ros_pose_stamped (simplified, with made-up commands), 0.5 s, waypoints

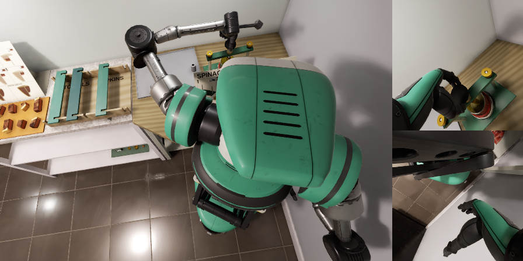R 34 -255 784, -67 -58 -46, 40 23 -89, 96, tips 15 -12 123, 21 106 124, 4 106 125, -13 107 122, -28 104 102. L 509 243 1063, 2 0 -100, -91 -42 -2, 45, tips 13 -17 124, 24 -76 125, 7 -78 125, -10 -43 56, -22 -42 51. Base. Camera -212 14 1778, 33 24 -91, 43 -90 -8
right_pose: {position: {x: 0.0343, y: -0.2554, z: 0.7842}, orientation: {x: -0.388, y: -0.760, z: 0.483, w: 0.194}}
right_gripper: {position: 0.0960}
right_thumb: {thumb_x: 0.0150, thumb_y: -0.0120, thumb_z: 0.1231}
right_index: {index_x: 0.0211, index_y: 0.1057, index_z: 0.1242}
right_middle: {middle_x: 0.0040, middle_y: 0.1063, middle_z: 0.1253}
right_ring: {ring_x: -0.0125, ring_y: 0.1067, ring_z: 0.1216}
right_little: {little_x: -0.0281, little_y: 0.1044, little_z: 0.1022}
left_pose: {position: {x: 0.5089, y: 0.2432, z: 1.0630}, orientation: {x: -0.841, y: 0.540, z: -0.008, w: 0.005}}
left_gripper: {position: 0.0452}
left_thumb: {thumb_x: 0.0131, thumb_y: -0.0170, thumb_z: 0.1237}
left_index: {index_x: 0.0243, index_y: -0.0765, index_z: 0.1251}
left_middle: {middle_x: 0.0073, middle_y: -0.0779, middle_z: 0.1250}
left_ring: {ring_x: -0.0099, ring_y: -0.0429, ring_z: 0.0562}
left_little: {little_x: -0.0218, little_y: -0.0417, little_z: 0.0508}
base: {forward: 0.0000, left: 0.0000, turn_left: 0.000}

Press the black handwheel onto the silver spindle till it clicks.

right_pose: {position: {x: 0.0362, y: -0.2548, z: 0.7848}, orientation: {x: -0.388, y: -0.760, z: 0.484, w: 0.195}}
left_pose: {position: {x: 0.5077, y: 0.2443, z: 1.0624}, orientation: {x: -0.841, y: 0.541, z: 0.000, w: 0.001}}
left_gripper: {position: 0.0306}
left_thumb: {thumb_x: 0.0188, thumb_y: -0.0606, thumb_z: 0.1079}
left_index: {index_x: 0.0218, index_y: -0.0533, index_z: 0.1194}
left_middle: {middle_x: 0.0061, middle_y: -0.0546, middle_z: 0.1175}
left_ring: {ring_x: -0.0101, ring_y: -0.0424, ring_z: 0.0559}
left_little: {little_x: -0.0215, little_y: -0.0417, little_z: 0.0507}
